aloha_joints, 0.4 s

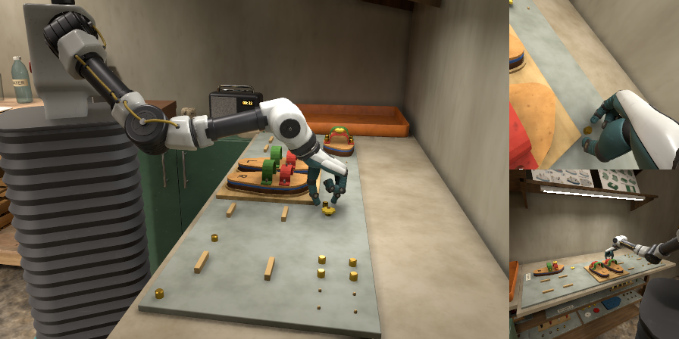R joints 33 41 66 43 -65 -12, 549 -555 32, 0 0 -100, 100 -8 0, 15, tips 15 26 124, 15 68 126, 6 44 74, -10 41 66, -21 39 59. Torso joints 349. Base. Camera 85 -1373 429, 31 89 -33, 94 -33 -1
[0.569, 0.718, 1.153, 0.743, -1.139, -0.210, 0.16, 0.015, 0.026, 0.124, 0.015, 0.068, 0.126, 0.006, 0.044, 0.074, -0.010, 0.041, 0.066, -0.021, 0.039, 0.059, 0.349, 0.000, 0.000, 0.000]

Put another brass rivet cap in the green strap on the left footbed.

[0.568, 0.709, 1.136, 0.739, -1.123, -0.219, 0.14, 0.015, 0.028, 0.124, 0.015, 0.065, 0.126, 0.007, 0.044, 0.074, -0.010, 0.041, 0.065, -0.021, 0.039, 0.059, 0.349, 0.000, 0.000, 0.000]
